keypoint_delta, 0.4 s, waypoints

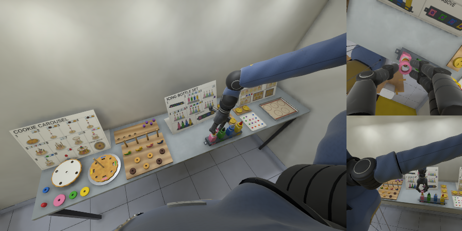R 273 721 482, -1 100 -1, 71 1 71, 26, tips 0 -25 177, 15 23 178, -15 24 179. Base. Head -15 50. Camera 885, 0 77 64, 100 0 0

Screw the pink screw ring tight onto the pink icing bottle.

R500505501511501511490500490t500508498i500495498m500492498 B500500500 E501500
